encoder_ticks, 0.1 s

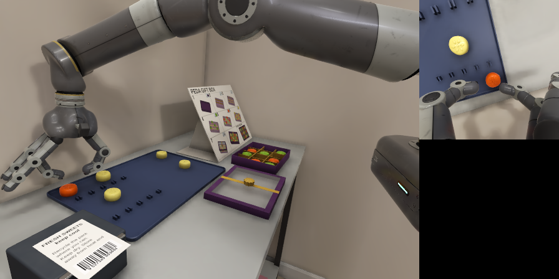R joints -6 70 -5 41 -15 81 -83, 821 73 879, 2 5 -100, 47 88 6, 39, tips 0 -32 158, 30 124 157, 0 30 160, -30 125 157. Torso joints 774. Base. Camera 328 464 1156, 32 -90 -29, -94 -35 6
1978,2840,1989,2516,1882,2967,1099,39,0,-32,158,30,124,157,0,30,160,-30,125,157,774,0,0,2048

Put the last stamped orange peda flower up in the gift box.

1978,2889,1991,2428,1868,3009,1071,39,0,-33,158,30,124,157,0,30,160,-30,124,157,774,0,0,2048
